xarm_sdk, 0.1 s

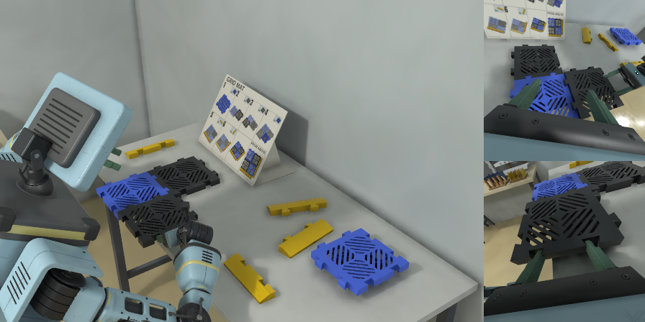R 511 90 829, 1 85 -52, 100 -2 -1, 78. L 467 368 986, 74 -35 -57, -43 -90 0, 88. Base. Camera -112 -1285 1978, 47 72 -51, 83 -56 -3
right.set_servo_cartesian([511.3, 89.9, 829.5, -178.9, -58.3, 88.2])
right.set_gripper_position(602)
left.set_servo_cartesian([467.2, 367.7, 986.5, 179.7, -55.4, -24.9])
left.set_gripper_position(679)
base.move(0.0, 0.0, 0.0)

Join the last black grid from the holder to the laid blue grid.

right.set_servo_cartesian([511.3, 89.8, 827.4, -179.0, -58.7, 88.2])
right.set_gripper_position(463)
left.set_servo_cartesian([467.0, 367.8, 986.7, 179.7, -55.4, -24.9])
base.move(0.2, -0.1, 0.0)
